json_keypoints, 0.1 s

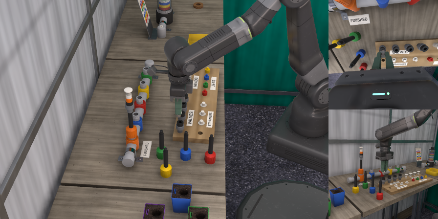R 419 344 115, 0 0 -100, 45 -89 0, 11. Base. Camera -189 1369 1063, 43 -66 -62, -84 -53 -1
{"arm": {"points": [419.1, 343.7, 234.9, 411.6, 357.6, 114.9, 425.7, 329.4, 114.9]}, "base": [0.0, 0.0, 0.000]}

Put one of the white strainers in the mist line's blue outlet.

{"arm": {"points": [465.8, 363.8, 239.0, 459.8, 376.2, 118.9, 472.6, 350.6, 119.0]}}
